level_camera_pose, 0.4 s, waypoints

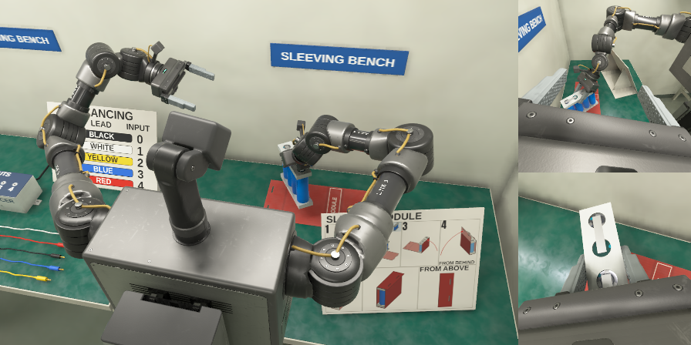R 54 1007 1037, -18 77 61, 95 -1 30, 49. L -197 699 1000, 91 24 -33, -37 16 -91, 110. Base. Camera 1185, -4 71 70, 100 6 0
R513752509482577561595499530049 L451675500591524467463516409110 B500500500

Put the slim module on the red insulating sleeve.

R537755501505573568600498495039 L451675499591524467463517409110
